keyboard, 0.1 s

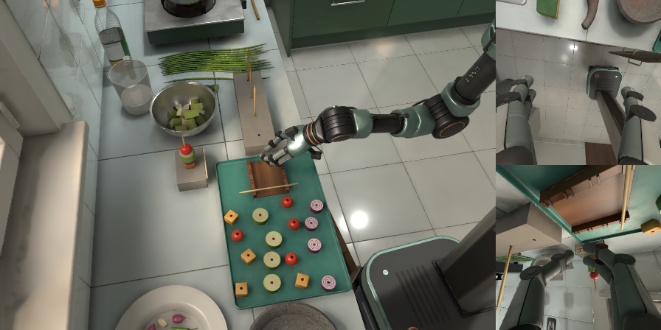R 29 916 669, -71 68 16, -22 0 -98, 12, tips 0 -15 146, 12 14 147, -12 14 147. L 361 736 28, 0 100 0, -25 0 97, 126, tips 0 75 145, 12 -74 147, -12 -74 147. Base. Camera 1014, -2 82 57, 100 3 0

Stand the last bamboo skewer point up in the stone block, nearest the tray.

R> f1 s7 k1 q2 l4
